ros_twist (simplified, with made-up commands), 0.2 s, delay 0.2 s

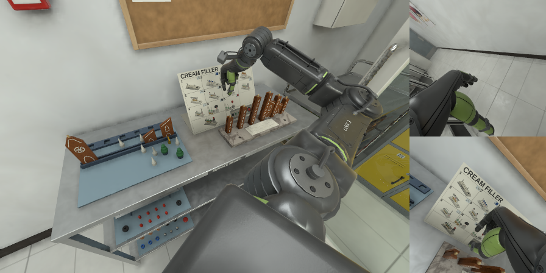R 353 -583 243, 0 -3 -100, 89 -45 1, 12, tips 15 28 124, 15 66 126, 6 44 74, -10 40 66, -21 39 60. L 269 482 256, 1 1 -100, -85 -53 -1, 96, tips 15 12 123, 21 -106 124, 4 -106 125, -13 -107 122, -28 -104 102. Base. Head -52 46. Camera 69 -64 565, 43 -55 -72, -79 -61 0

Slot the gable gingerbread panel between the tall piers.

right_twist: {linear: {x: 0.123, y: 0.193, z: -0.009}, angular: {x: 0.01, y: 0.02, z: 0.02}}
right_gripper: {position: 0.012}
right_thumb: {thumb_x: 0.000, thumb_y: 0.000, thumb_z: 0.000}
right_index: {index_x: 0.000, index_y: 0.000, index_z: 0.000}
right_middle: {middle_x: 0.000, middle_y: 0.000, middle_z: 0.000}
right_ring: {ring_x: 0.000, ring_y: 0.000, ring_z: 0.000}
right_little: {little_x: 0.000, little_y: 0.000, little_z: 0.000}
left_twist: {linear: {x: 0.000, y: 0.000, z: 0.000}, angular: {x: 0.00, y: 0.00, z: 0.00}}
left_gripper: {position: 0.096}
left_thumb: {thumb_x: 0.000, thumb_y: 0.000, thumb_z: 0.000}
left_index: {index_x: 0.000, index_y: 0.000, index_z: 0.000}
left_middle: {middle_x: 0.000, middle_y: 0.000, middle_z: 0.000}
left_ring: {ring_x: 0.000, ring_y: 0.000, ring_z: 0.000}
left_little: {little_x: 0.000, little_y: 0.000, little_z: 0.000}
cmd_vel: {linear: {x: 0.000, y: 0.000}, angular: {z: 0.00}}
head: {pan: 0.00, tilt: 0.00}
